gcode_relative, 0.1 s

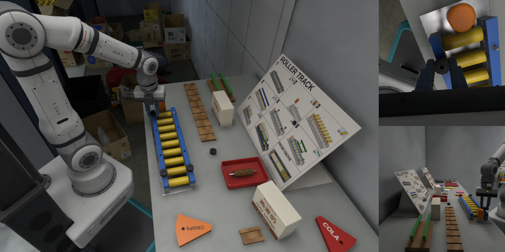R 361 -57 66, 0 0 -100, 56 -83 0, 23. Base. Camera -152 -588 683, 60 41 -69, 56 -83 -1

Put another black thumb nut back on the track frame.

G91 G1 X-0.5 Y0.8 Z0.0 A0.1 B0.0 C-9.9 S13.7
